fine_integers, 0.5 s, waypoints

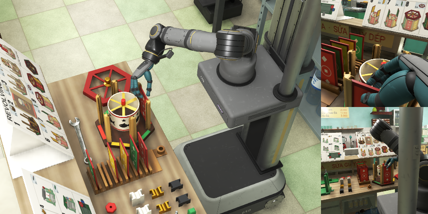R 440 25 159, 5 64 -77, 100 3 9, 14, tips 12 26 105, 17 53 105, 3 53 105. Base. Camera 826 1087 1507, -24 -57 -78, -93 37 1
44025,2498,15888,-17864,-18986,-7370,1374,1233,2634,10476,1727,5260,10521,320,5276,10547,0,0,0

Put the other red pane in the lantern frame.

44143,1936,17968,-17862,-18988,-7373,1547,1241,2492,10467,1725,5339,10524,322,5366,10550,24,21,4
